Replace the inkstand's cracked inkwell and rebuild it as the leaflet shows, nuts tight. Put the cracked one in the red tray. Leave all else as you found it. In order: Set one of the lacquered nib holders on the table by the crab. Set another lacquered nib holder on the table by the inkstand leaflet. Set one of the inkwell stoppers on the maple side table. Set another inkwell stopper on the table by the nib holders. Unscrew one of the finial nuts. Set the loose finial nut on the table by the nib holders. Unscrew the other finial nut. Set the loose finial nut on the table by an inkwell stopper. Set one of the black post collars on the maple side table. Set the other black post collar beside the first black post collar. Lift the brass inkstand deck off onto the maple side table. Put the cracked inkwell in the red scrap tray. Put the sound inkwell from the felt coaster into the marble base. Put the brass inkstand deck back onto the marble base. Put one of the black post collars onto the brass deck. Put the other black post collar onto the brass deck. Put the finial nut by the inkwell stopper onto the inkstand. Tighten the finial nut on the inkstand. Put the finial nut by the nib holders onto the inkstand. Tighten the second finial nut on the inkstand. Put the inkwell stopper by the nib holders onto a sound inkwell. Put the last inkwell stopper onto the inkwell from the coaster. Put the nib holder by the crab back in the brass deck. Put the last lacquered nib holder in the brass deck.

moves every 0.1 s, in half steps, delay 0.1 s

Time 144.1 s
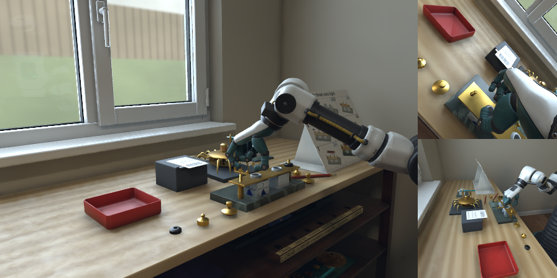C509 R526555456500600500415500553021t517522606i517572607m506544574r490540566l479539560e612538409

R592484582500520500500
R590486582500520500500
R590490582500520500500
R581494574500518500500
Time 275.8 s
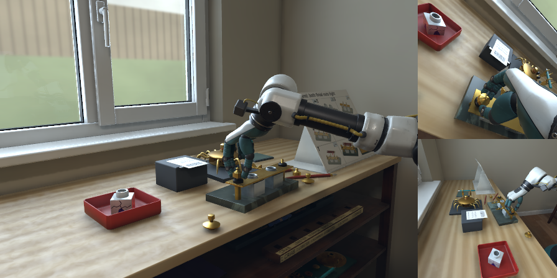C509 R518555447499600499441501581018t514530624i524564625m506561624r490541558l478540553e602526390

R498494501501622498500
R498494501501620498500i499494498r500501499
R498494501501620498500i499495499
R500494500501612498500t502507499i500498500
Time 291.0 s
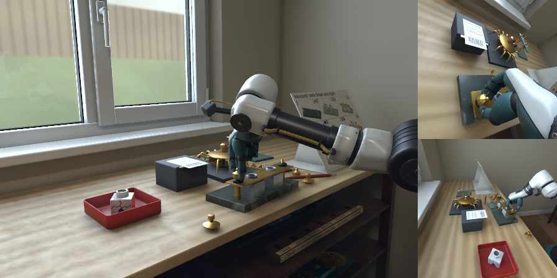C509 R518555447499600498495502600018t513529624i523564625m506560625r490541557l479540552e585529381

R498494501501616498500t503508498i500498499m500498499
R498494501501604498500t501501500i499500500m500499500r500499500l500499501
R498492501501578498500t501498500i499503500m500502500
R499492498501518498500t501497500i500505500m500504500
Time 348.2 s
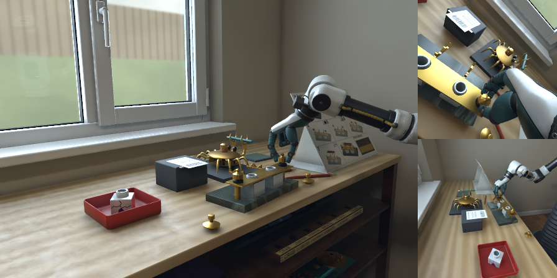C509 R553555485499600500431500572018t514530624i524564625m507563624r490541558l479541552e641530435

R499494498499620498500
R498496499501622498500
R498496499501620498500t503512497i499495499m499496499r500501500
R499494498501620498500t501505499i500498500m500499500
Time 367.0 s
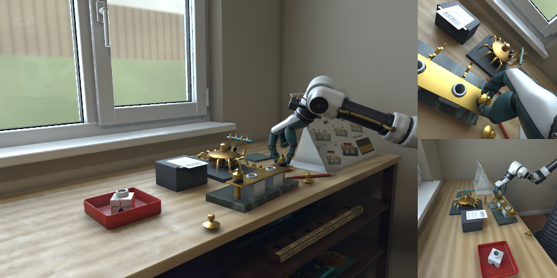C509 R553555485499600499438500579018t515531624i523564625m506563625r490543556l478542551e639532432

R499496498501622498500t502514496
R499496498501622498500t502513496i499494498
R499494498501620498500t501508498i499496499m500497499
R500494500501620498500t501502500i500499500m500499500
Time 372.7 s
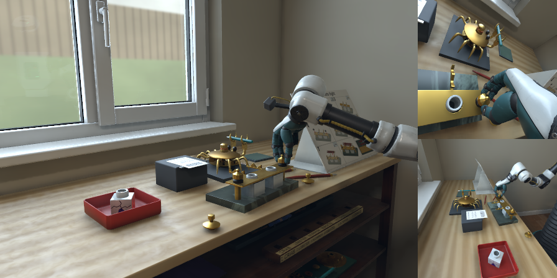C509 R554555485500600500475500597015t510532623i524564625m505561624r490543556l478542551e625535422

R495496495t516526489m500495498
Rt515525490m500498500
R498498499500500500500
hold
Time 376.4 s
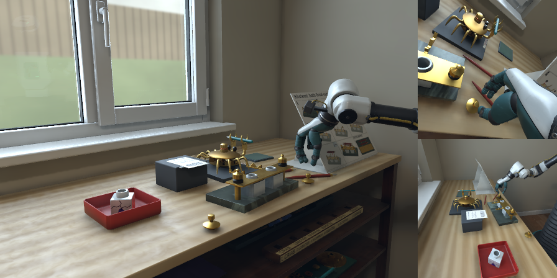C509 R574558491500600500453500588024t515527625i523567626m506566626r490540567l479539559e660523441

R502542499
R502554499
R500542500
R501524498
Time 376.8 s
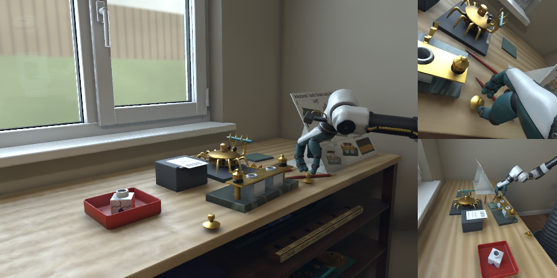C509 R574566491500600499453501588024t515527625i523567626m506566626r490540567l479539559e659527437

hold
hold
Rt500506500i500494500m500494500
R499496498
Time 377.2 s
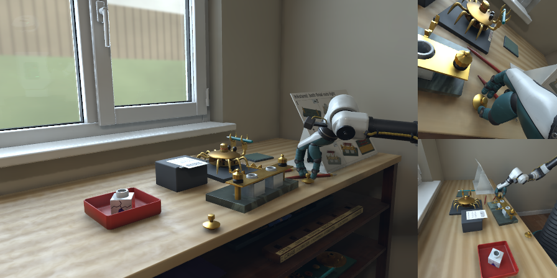C509 R574569491500600500453500588023t515528625i523566626m506566626r490540567l479539559e659528435

Rt500505500i500494500m500494500
Rt500505500i500494500m500494500
Rt500505500i500494500m500494500
Rt500500499m500494500
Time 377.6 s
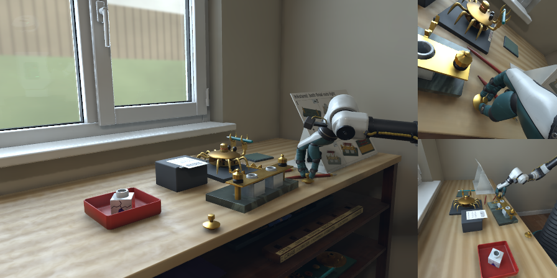C509 R574569491500600500453500588009t515534625i524559626m506558626r490540567l479539559e659528435

Rt500504499i500497499m500498499
Rt501509497i499496498m500498498r500500498l500500499
Rt501515496i499495498m500497497r500500497l500500497
Ri499494498m500495498r500500497
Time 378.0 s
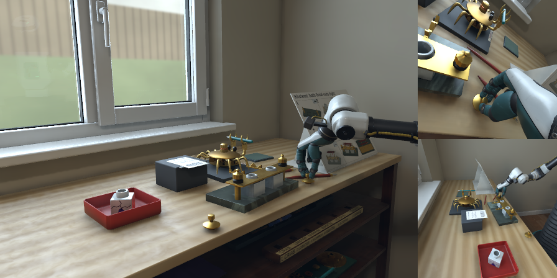C509 R574569491500600500453500588006t515535624i524557626m506556625r490540565l479539558e659528435

R499492498i499493497r500500497l500500497
R499470496500498500500i498492497m500495497r500500497
R495442495500494500500t502512496r500500497l501501498
R485416489502490499500r500500497l501501498
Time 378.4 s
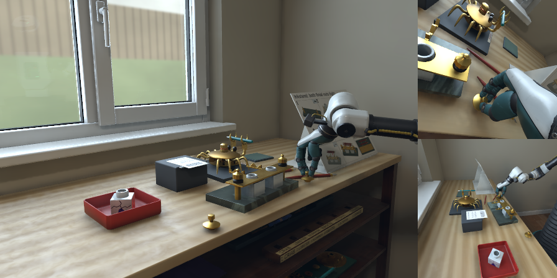C509 R574565491500600500453500588006t515535624i524557626m507555625r490540561l479539555e659528436

R471404483500486500500
R457402476500484500500m499495498r500501497l500500498
R447404470500482500500
R439414464500482500500
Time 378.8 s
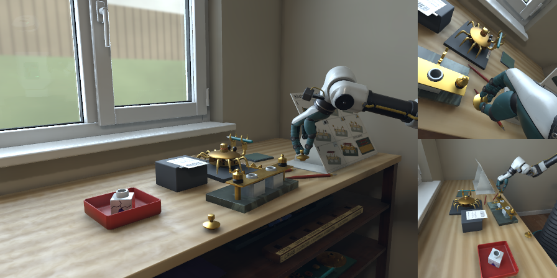C509 R568548488500600500444500583006t515536624i524557626m506555625r490541558l479540553e656523442

R430420460500482500500r499501499l500501499
R422440456500484500500
R418462453500484500500
R427504457500484500500t503512496r500501499l500501499
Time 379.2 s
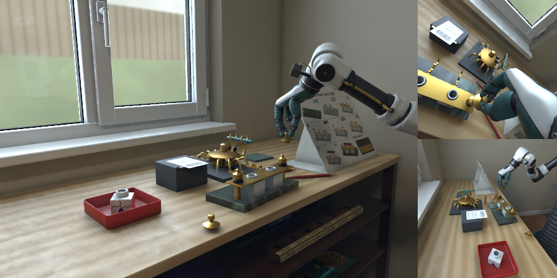C509 R554534480500600500435500576005t515536624i524557626m506555625r490541557l479541552e636527437

R441542466500484500500
R465570478500486500500
R485570489500488500500
R498546494
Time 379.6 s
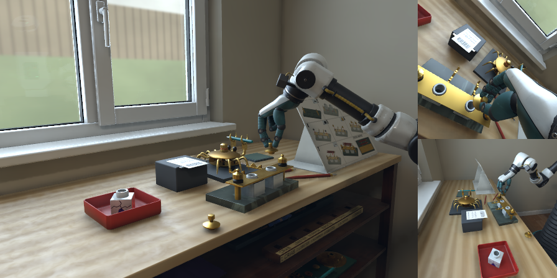C509 R543543475501600500427501569005t515536624i524558626m506555625r490542556l478542551e623532426

hold
Ri498491497m500497499r500501499
R499496498
hold
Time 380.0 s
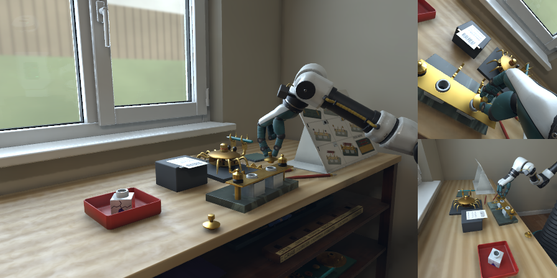C509 R543548474501600499426501567005t515536624i524558626m506555625r490543556l478542551e624534425

hold
R503508497
R503520497
R503526497
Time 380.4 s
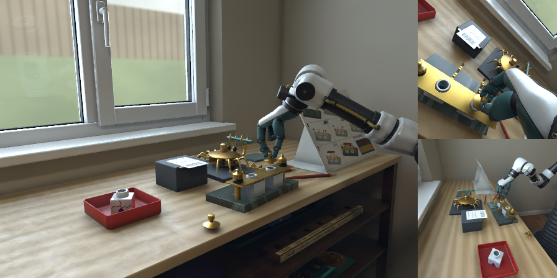C509 R543549474500600499426501567005t515536624i524558626m506555625r490543555l478542551e625534424

R502520499
R501510498
hold
hold
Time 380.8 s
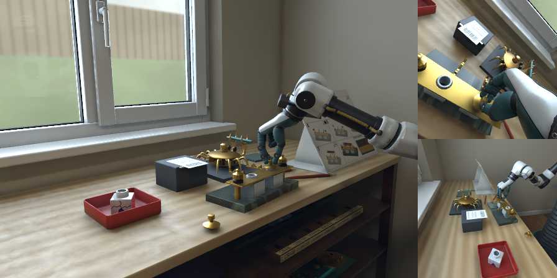C509 R543553474500600499426501567005t515536624i524558626m506555625r490543555l478542551e626535423

hold
Rt501506498i499495498m500498499
Rt500501500i500499500m500499500
Rt500498500i500502500m500502500
Rt500496500i500505500m500505500
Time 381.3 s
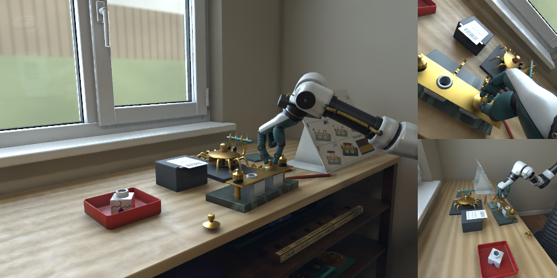C509 R543553474500600499426501567007t515535624i525558626m506555625r490543555l478542551e626535423

Rt500492500i500510500m500511500r500499502l500499501
Rt500493500i499508500m500511500r500498506l501497503
Rt500497500i499504500m500506500r500499504l500499504
Ri499500499m500501500r500497504l500499503
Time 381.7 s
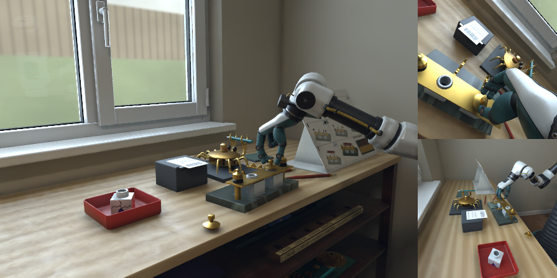C509 R543553474500600499426501567023t515528625i524567626m506565625r490542558l478540552e626535423

R501484498r500498504l500499505
R501464498
R492454484502492501500l501500504
R473462461501480502500r500501502
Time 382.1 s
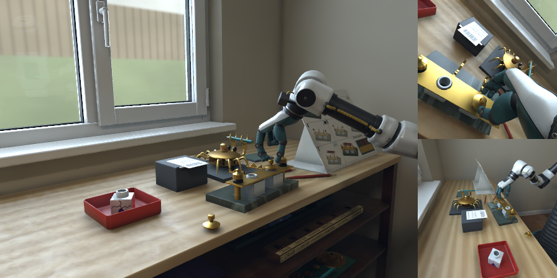C509 R543551474500600499426501567024t515527624i523567625m506566625r490539564l478539558e626535424

R457474437500470500500
R445476423500466500500
R441476416500462500500
R441476416500462500500r500500501
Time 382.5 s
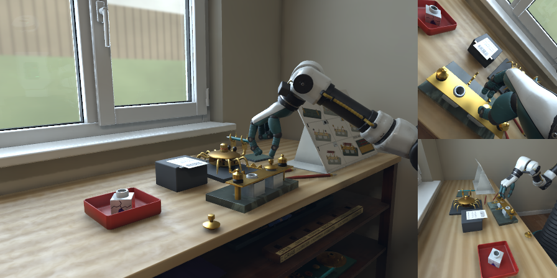C509 R536545464500600500416500554024t515527624i523567625m506566625r490540565l479539560e618535418

R443478418500462500500
R443480418500462500500
R443480416500462500500
R443482416500462500500
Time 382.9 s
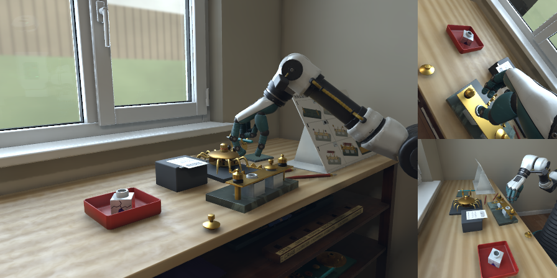C509 R524541448500600500405500530024t515527624i523567625m506566625r490540566l479539560e606533408

R440484414500460500500
R441490416500460500500
R443498418498462501500
R443512418498462501500
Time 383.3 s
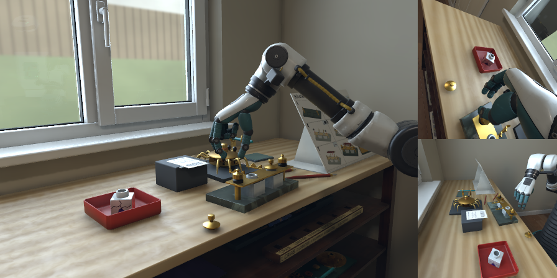C509 R512539432501600500400501503024t515527624i523567625m506566625r490540566l479539560e595529398

R452536428501462502500
R465562447501462502500
R482578470500464500500
R492578486500468500500
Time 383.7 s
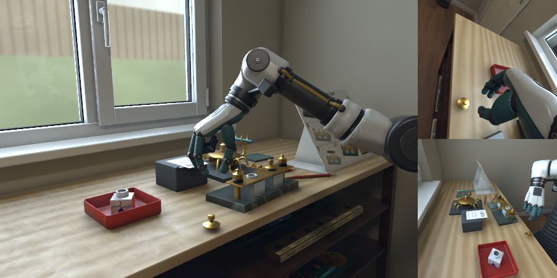C509 R502546418500600500403500477024t515527624i523567625m506566625r490540566l479539560e590526391

R498558494501478502500
R501528498499490502500
hold
R504496499500500500500
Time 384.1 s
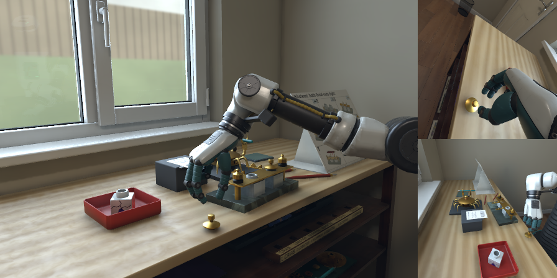C509 R501558416500600500408500461024t515527624i523567625m506566625r490540566l479539560e591527393

hold
hold
R499520498
R499544496
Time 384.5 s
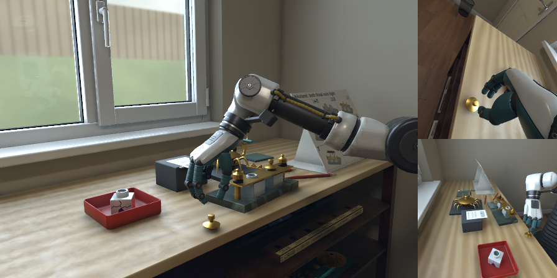C509 R501558416500600500408500461024t515527624i523567625m506566625r490540566l479539560e591527394

R501554496
R501540498
R501522498
hold
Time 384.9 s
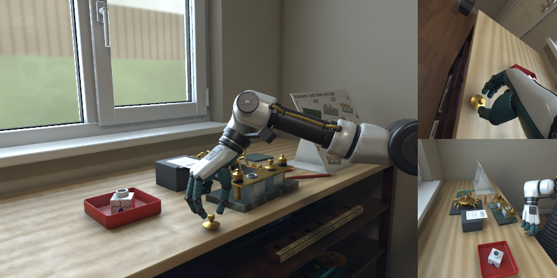C509 R501567416501600500408500461024t515527624i523567625m506566625r490540566l479539560e592528393

R501498498
Rt500505500i500496500m500495500
hold
Rt500505500i500496500m500495500
